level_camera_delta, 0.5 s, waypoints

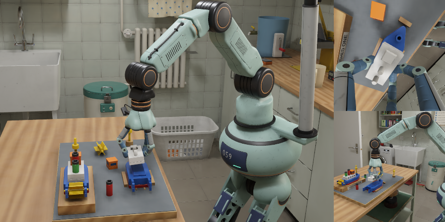R -68 562 1266, -1 100 1, 99 0 15, 31, tips 0 -43 146, 6 13 140, -6 13 139. Base. Camera 676, 1 31 95, 100 -3 0

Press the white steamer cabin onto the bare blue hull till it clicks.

R501514493500495500485t500554468i492468482m507467482 B500500500
